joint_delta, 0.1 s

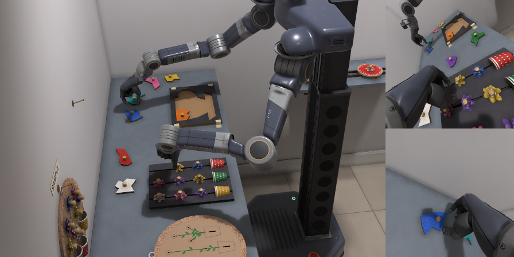R joints 35 51 -62 57 24 -56 34, 662 -294 847, 0 0 -100, 97 -26 0, 22, tips 15 21 124, 15 72 126, 6 44 75, -10 40 67, -22 39 59. L joints 50 54 -81 74 87 -71 -67, 493 167 859, 0 0 -100, -12 99 0, 13, tips 15 -27 124, 15 -67 125, 6 -44 74, -10 -40 66, -21 -39 60. Torso joints 625. Base. Camera 457 1503 1992, -3 -80 -59, -99 8 -6

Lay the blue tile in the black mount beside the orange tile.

R494495500491495509505494t500505500i500493499m500500500r500500500l500500501 L500500500500500500500499t500500500i500500500m500500500r500500500l500500500 B500500500
